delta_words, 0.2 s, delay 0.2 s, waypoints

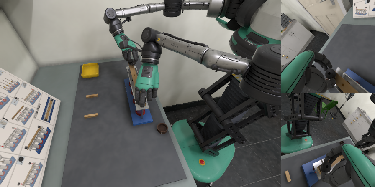R -55 393 632, 0 100 0, 74 0 -67, 28, tips 15 25 124, 24 67 126, 6 68 125, -10 40 66, -21 39 60. L 5 391 359, 1 100 0, 22 0 98, 28, tips 15 -25 124, 24 -68 126, 7 -67 126, -10 -41 66, -21 -39 59. Base. Camera 551, 0 71 70, 100 0 0

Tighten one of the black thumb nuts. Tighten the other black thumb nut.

R right 1 up 1 away 1 cw 3 close 17t500504500i500498500m500499500r500500499l500500499 L right 1 up 1 cw 3 close 17t501493499i499503499m499503499r500500498l500500499 B500500500
